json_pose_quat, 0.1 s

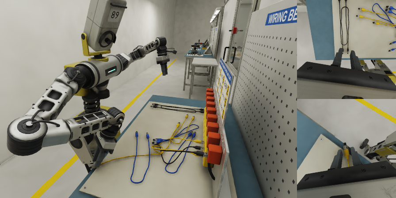R 189 -316 28, -31 -34 -89, -73 68 0, 27. L 331 340 261, 19 -4 -98, -21 -98 0, 24. Base. Camera 553 -764 530, -27 88 -38, 95 30 0
{"right": {"position": [0.189, -0.316, 0.028], "rotation": [0.213, 0.388, -0.892, 0.095], "gripper": 0.027}, "left": {"position": [0.331, 0.340, 0.261], "rotation": [0.011, 0.989, -0.107, 0.096], "gripper": 0.024}, "base": [0.000, 0.000, 0.000]}

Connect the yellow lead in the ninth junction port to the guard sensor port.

{"right": {"position": [0.190, -0.316, 0.014], "rotation": [0.211, 0.387, -0.892, 0.095]}}
